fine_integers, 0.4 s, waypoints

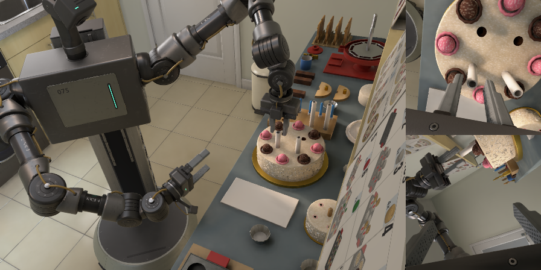R 365 321 961, -48 86 18, -36 0 -93, 110. L 338 575 998, 0 0 -100, 65 76 0, 30. Base. Camera 1135 226 1758, -74 10 -66, 22 97 -10
36470,32079,96103,-14205,-1313,6848,11000,33782,57522,99750,-10842,-29479,-5,3030,0,0,0

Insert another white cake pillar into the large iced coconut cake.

36445,32041,96127,-14204,-1315,6843,11000,29474,64122,102676,-10823,-29468,-31,3030,-4,-4,0
